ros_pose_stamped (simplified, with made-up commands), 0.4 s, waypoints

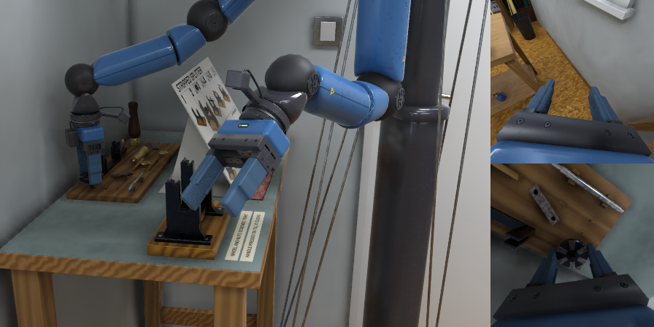R 625 -112 47, -1 0 -100, -36 93 0, 56. L 432 532 231, 61 55 -57, 55 -81 -18, 66. Base. Camera 532 1212 514, -19 -93 -32, -98 20 1
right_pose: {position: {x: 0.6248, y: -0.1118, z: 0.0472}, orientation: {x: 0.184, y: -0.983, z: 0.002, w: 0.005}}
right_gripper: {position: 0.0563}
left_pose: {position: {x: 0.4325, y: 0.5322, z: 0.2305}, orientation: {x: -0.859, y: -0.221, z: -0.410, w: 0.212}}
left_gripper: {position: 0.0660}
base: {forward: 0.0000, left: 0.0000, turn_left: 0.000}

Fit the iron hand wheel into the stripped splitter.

right_pose: {position: {x: 0.6234, y: -0.1054, z: 0.2003}, orientation: {x: 0.184, y: -0.983, z: 0.001, w: 0.004}}
right_gripper: {position: 0.0465}
left_pose: {position: {x: 0.4317, y: 0.5322, z: 0.2311}, orientation: {x: -0.859, y: -0.221, z: -0.410, w: 0.212}}
base: {forward: 0.0001, left: 0.0000, turn_left: 0.000}
